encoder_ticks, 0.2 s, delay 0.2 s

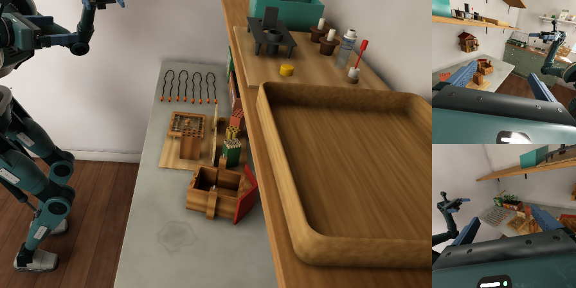R joints 22 56 49 128 -74 84 6, 341 -331 505, 78 62 -13, 61 -79 -7, 110. L joints 42 27 -1 125 -86 74 -13, 413 98 450, 30 -95 -7, -96 -29 -4, 110. Torso joints 407. Base. Camera 543 -1231 822, 20 78 -60, 98 -18 11
2302,2683,2606,3503,1203,3001,2117,110,2528,2360,2033,3466,1070,2885,1895,110,407,0,0,2048

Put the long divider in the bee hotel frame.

2302,2683,2606,3503,1204,3001,2117,110,2529,2360,2032,3466,1070,2885,1895,110,407,36,-56,2041
